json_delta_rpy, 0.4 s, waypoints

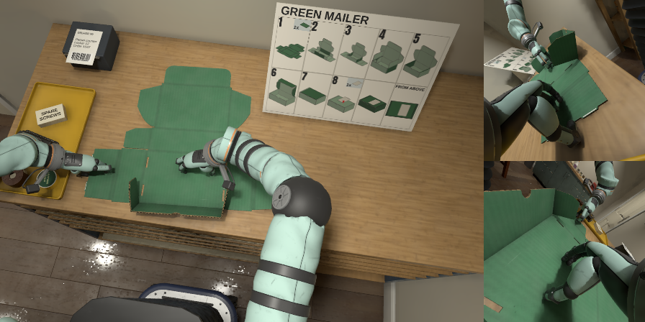R 511 -43 14, 0 1 -100, 0 100 1, 59, tips 13 2 104, 18 73 105, 3 75 105. L 470 222 1, 3 -12 -99, -24 96 -12, 26, tips 13 -12 91, 13 -66 92, 5 -37 62. Base. Camera 214 -200 950, 34 5 -94, 14 -99 0

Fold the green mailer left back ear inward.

{"right": {"position": {"x": -0.7, "y": -2.2, "z": -13.5}, "rotation": {"roll": 0.2, "pitch": 0.3, "yaw": 0.1}, "grip": 0.70, "thumb": {"thumb_x": 0.0, "thumb_y": 4.1, "thumb_z": 0.7}, "index": {"index_x": 0.0, "index_y": 0.9, "index_z": 0.8}, "middle": {"middle_x": 0.0, "middle_y": -0.6, "middle_z": 0.4}}, "left": {"position": {"x": 2.6, "y": -3.8, "z": -0.7}, "rotation": {"roll": -0.1, "pitch": 0.1, "yaw": 0.0}, "grip": 0.14, "thumb": {"thumb_x": -0.7, "thumb_y": -2.9, "thumb_z": -1.1}, "middle": {"middle_x": 0.5, "middle_y": 0.0, "middle_z": 0.1}}, "base": {"forward": 0.0, "left": -0.1, "turn_left": 0.0}}
